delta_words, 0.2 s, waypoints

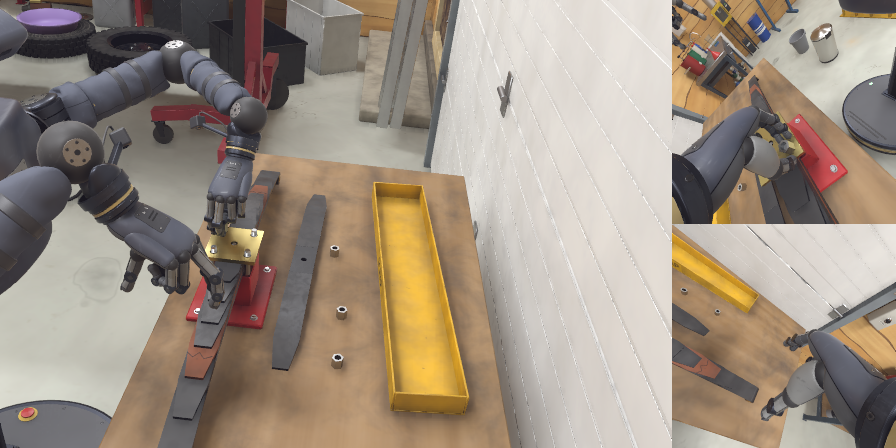R -169 572 716, 0 100 0, 100 0 -10, 96, tips 15 -12 123, 23 106 124, 6 106 125, -10 40 66, -21 39 60. L -165 747 1154, 0 100 0, 24 0 97, 26, tips 15 -26 124, 24 -68 125, 6 -68 125, -10 -40 66, -21 -40 60. Base. Camera 892, 5 53 85, 100 -8 0

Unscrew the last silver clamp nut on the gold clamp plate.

R right 0t500500500i500500500m500500500r500500500l501500500 L right 1 up 1 near 1 cw 28 close 1t500500500i500500500m500501500l500500499 B500500500
